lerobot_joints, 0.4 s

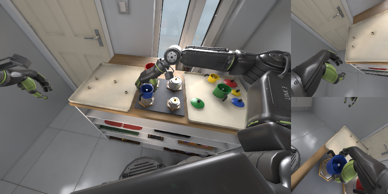R joints 98 47 -98 105 107 -52 -21, 459 -100 111, -1 -1 -100, 29 96 -1, 62, tips 15 9 124, 24 85 125, 6 85 125, -10 40 62, -21 40 56. L joints 103 77 -83 121 73 -82 54, 445 334 204, 1 -1 -100, -99 -17 -1, 31, tips 16 -24 124, 23 -69 125, 6 -70 125, -10 -40 66, -21 -39 59. Torso joints 407. Base. Camera 96 -15 501, 62 -13 -77, -20 -98 0
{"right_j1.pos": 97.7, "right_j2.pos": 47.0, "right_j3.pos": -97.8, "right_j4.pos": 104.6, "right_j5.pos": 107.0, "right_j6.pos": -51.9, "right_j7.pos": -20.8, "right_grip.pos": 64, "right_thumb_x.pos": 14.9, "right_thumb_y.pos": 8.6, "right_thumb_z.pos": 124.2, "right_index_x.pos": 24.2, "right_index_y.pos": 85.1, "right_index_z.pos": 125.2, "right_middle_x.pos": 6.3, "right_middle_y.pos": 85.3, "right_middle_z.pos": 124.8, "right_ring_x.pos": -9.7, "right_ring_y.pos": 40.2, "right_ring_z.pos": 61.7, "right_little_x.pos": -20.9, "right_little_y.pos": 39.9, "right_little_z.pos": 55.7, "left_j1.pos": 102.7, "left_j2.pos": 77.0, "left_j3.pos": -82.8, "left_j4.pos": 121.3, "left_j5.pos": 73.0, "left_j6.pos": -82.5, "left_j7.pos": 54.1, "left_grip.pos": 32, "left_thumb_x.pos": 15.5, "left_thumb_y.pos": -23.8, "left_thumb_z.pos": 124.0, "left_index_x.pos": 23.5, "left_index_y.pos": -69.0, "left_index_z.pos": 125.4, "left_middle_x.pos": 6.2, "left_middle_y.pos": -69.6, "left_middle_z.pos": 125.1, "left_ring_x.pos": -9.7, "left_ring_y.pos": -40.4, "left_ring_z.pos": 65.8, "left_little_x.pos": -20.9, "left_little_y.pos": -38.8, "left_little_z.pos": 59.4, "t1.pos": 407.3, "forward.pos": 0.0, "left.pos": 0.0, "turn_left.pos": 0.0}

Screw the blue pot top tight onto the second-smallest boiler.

{"right_j1.pos": 101.7, "right_j2.pos": 47.4, "right_j3.pos": -102.2, "right_j4.pos": 117.4, "right_j5.pos": 73.0, "right_j6.pos": -53.3, "right_j7.pos": 39.2, "right_grip.pos": 48, "right_thumb_x.pos": 17.0, "right_thumb_y.pos": 39.1, "right_thumb_z.pos": 119.2, "right_index_x.pos": 22.7, "right_index_y.pos": 69.8, "right_index_z.pos": 123.6, "right_middle_x.pos": 5.5, "right_middle_y.pos": 69.7, "right_middle_z.pos": 122.1, "right_ring_x.pos": -9.7, "right_ring_y.pos": 40.1, "right_ring_z.pos": 58.7, "right_little_x.pos": -20.9, "right_little_y.pos": 40.1, "right_little_z.pos": 53.3, "left_j1.pos": 102.7, "left_j2.pos": 76.8, "left_j3.pos": -82.8, "left_j4.pos": 121.1, "left_j5.pos": 73.0, "left_j6.pos": -82.5, "left_j7.pos": 54.0, "left_grip.pos": 32, "left_thumb_x.pos": 15.5, "left_thumb_y.pos": -23.9, "left_thumb_z.pos": 124.0, "left_index_x.pos": 23.5, "left_index_y.pos": -68.9, "left_index_z.pos": 125.4, "left_middle_x.pos": 6.2, "left_middle_y.pos": -69.6, "left_middle_z.pos": 125.1, "left_ring_x.pos": -9.8, "left_ring_y.pos": -40.0, "left_ring_z.pos": 65.3, "left_little_x.pos": -20.6, "left_little_y.pos": -38.8, "left_little_z.pos": 59.4, "t1.pos": 407.2, "forward.pos": 0.0, "left.pos": 0.0, "turn_left.pos": 0.0}
